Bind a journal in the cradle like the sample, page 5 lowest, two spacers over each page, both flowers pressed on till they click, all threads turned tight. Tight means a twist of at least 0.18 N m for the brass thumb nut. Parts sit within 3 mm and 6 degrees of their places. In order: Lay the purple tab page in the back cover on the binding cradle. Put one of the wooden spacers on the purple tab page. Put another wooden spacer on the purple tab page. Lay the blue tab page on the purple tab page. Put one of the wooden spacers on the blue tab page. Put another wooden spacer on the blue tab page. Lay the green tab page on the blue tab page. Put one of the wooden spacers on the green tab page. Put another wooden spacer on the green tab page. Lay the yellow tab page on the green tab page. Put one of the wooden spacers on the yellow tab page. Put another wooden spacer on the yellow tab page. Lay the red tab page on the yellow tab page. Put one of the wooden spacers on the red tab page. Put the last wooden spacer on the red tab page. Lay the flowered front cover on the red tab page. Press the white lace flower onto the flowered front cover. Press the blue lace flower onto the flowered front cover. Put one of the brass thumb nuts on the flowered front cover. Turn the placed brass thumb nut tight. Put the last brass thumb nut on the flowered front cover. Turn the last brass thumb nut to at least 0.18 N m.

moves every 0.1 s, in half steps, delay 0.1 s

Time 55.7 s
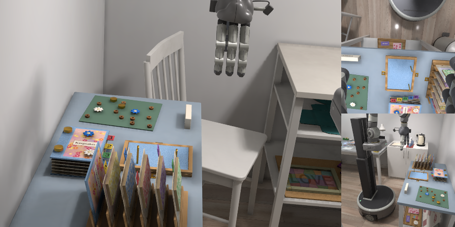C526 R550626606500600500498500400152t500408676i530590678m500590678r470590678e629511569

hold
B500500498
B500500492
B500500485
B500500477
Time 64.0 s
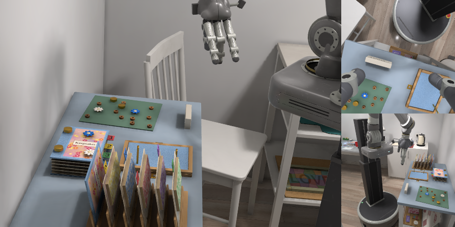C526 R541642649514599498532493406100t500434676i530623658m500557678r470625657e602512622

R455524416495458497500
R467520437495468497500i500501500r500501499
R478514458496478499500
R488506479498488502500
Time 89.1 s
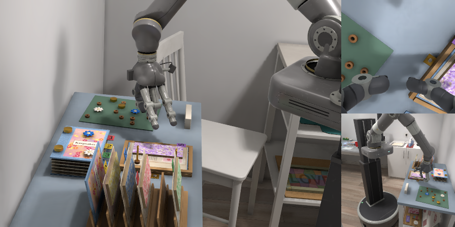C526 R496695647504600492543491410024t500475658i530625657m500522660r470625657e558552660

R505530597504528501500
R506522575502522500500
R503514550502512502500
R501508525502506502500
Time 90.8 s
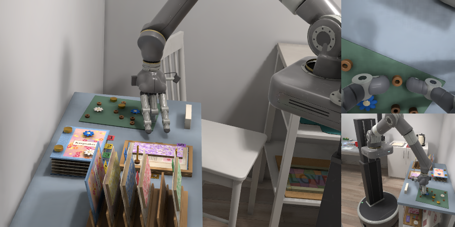C526 R497709665502600493527493404020t500477658i530625657m500520660r470625657e556562668

Rt500504500m500494500
Rt500503500m500495500
Rt500503500m500495500
Rt500499500m500499500
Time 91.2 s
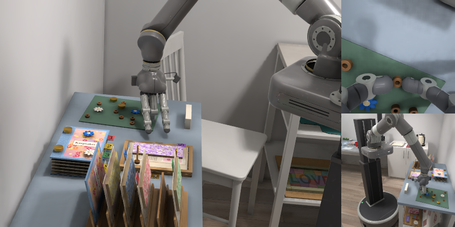C526 R497709665502600493527493404011t500481658i530625657m500515661r470625657e556562668

Rt500500499i500498502m500497498r500498501
Rt500501498i500493506m500495497r500494505
Rr500492506
Rt500503499i500492506r500492506
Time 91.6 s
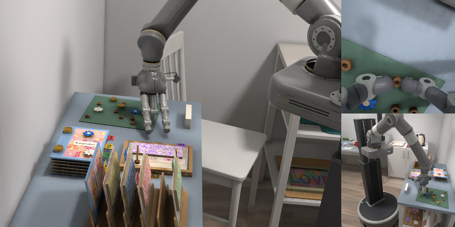C526 R497709665502600493527493404009t500480657i530621660m500513659r470621660e556562668

Ri500492506r500492506
Ri500492506r500492505
R500500500i500492505r500492505
R500490500i500492505r500492505
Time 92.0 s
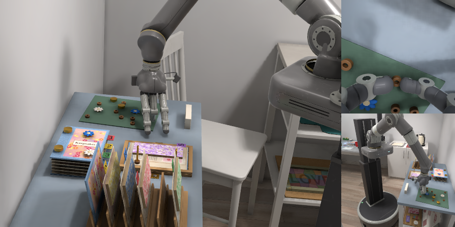C526 R497709665502600493527493404008t500481657i530612667m500513659r470611667e557562668

R500474498i500493504r500493504
R502454490500498500500t500503499i500493504m500496499r500494504
R508442475500492500500i500494503r500494503
R519452441502484500500
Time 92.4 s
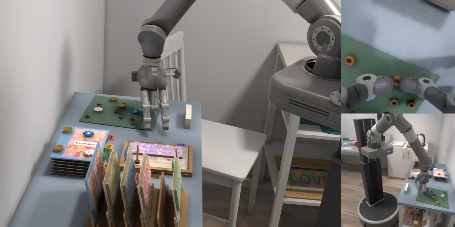C526 R497703664501600493528493404008t500481658i530604672m500513659r470604671e559558667

R528468410502476500500
R531478394502472500500
R532480392502470500500
R534482393502470500500
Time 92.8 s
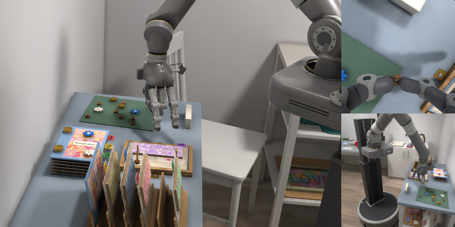C526 R503695644502600495546495411008t500481658i530600673m500513660r470600673e560545655

R534482393502472500500
R532482392502472500500
R532482392502470500500
R534482393502470500500
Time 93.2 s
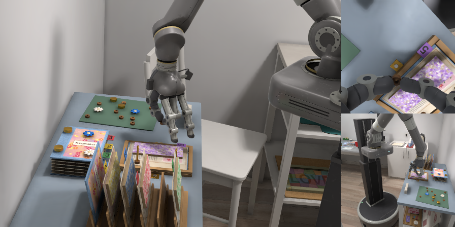C526 R511690620501600498565498424008t500481658i530600673m500513660r470600673e560538642

R533482395502472500500
R530482400500474502500
R528484410500476502500e501484447
R521488431500480500500
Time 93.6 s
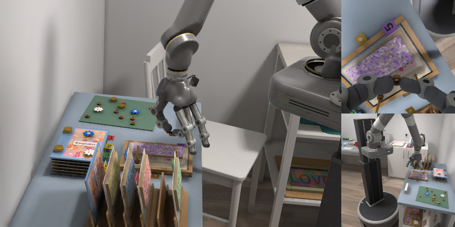C526 R518686597500600500580500440008t500481658i530600673m500513660r470600673e560534628

R514492454500486500500
R505496479
hold
R500500500
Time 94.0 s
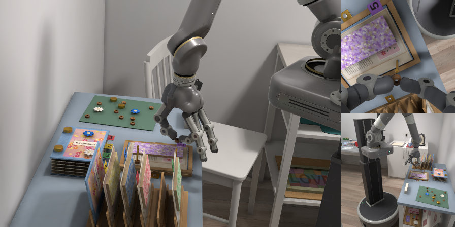C526 R520685588500600500585500447008t500481658i530600673m500513660r470600673e560533625

hold
R500504500
R500516502
R500528502
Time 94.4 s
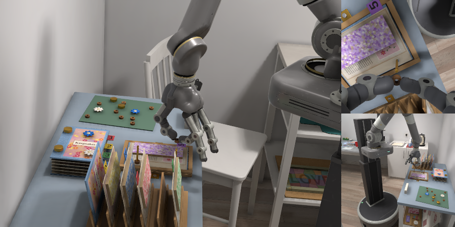C526 R520685588500600500584500447008t500481658i530600673m500513660r470600673e560533625

R500528500
R502526500
R502526500
R500530500
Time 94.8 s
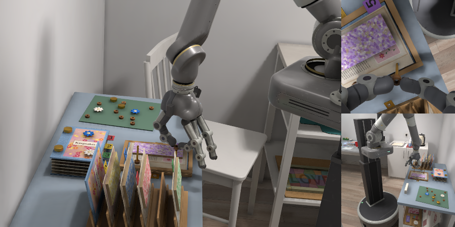C526 R520692588500600500584500446008t500481658i530600673m500513660r470600673e554538623

R500538500
R502546500
R500544500
R500538500
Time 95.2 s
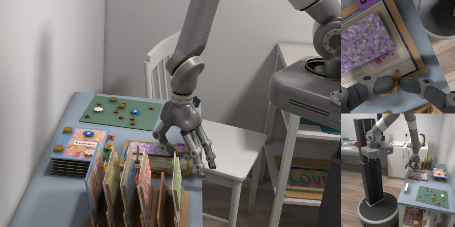C526 R520701588500600500584500446008t500481658i530600673m500513660r470600673e548544620

R500520500t500501500m500499500
Rt500499500m500501500
Rt500497500m500502500
R502500500t500496500m500504500
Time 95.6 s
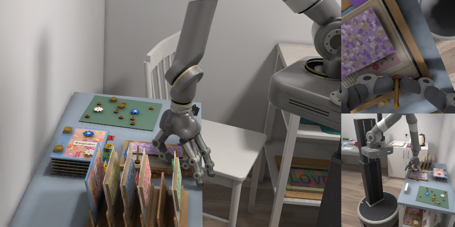C526 R520705588500600500584500446008t500481658i530600673m500513660r470600673e547545618

Rt500494500i500510494m500508500r500510494
R500500500t500497500i500515491r500517490
Ri500516490r500518489
Ri500513491r500515490
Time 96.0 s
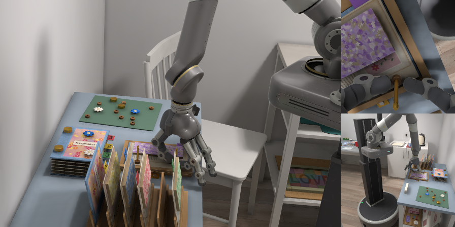C526 R520705588500600500584500446019t500477658i530608669m500519660r470608669e547545618

Ri500510492m500501500r500509493
Ri500508494r500506495
hold
Rr500504496
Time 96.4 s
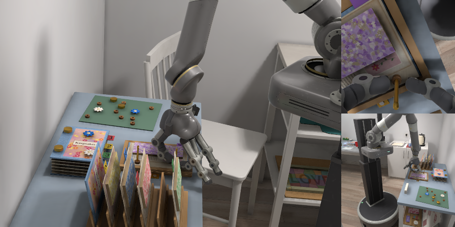C526 R520705588500600500584500446022t500476658i530622659m500521660r470622660e547545618

Rr500503497
Rr500503497
R500496500
R500478500r500504496
R500458500
R498436500500498498500
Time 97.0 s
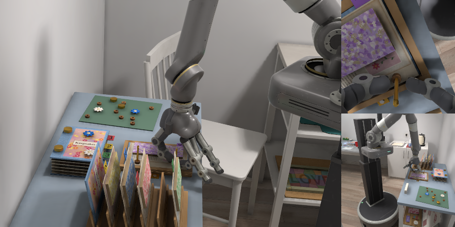C526 R520702588500600500585500447022t500476658i530624657m500521660r470622659e550542620

R497424495501494496500
R494440489499490494500
R491468484500488492500
R492488488499492494500
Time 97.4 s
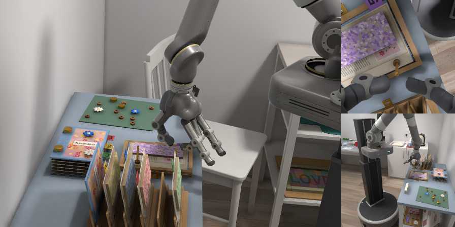C526 R519688586503600500587498452022t500476658i530624657m500521660r470622659e556537626

hold
hold
R500500500
hold
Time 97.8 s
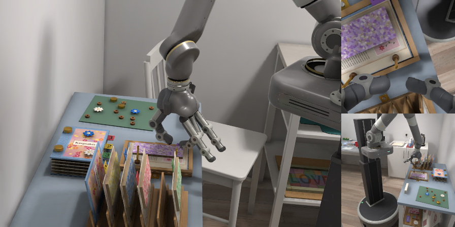C526 R519687585505600500588496454022t500476658i530624657m500521660r470622659e555537626

hold
Rt500497503m500503502
Rt500483514m500517513
Rt500461521m500542520
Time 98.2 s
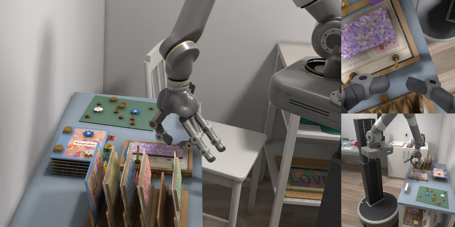C526 R519687585505600500588496454024t500475659i530624657m500523661r470622659e555537626

Rt500444517m500557516
Rt500446506m500551505
Rt500467499m500532498
Rt500481496
